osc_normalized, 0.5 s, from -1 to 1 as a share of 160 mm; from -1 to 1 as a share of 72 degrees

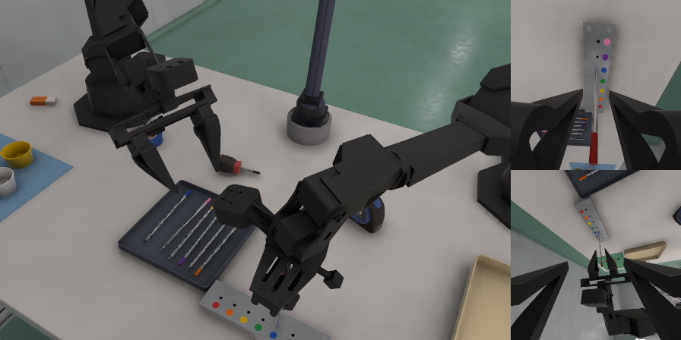R 430 -58 214, 34 61 -71, -87 50 1, 66. L 499 91 106, -4 -21 -98, 99 -17 -1, 31. Camera 841 185 637, -70 -26 -66, -35 94 0

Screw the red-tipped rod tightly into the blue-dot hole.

[0.000, 0.000, 0.000, 0.000, 0.000, 0.000, -0.99, -0.002, 0.207, 0.215, 0.009, 0.010, 0.006, -0.34]
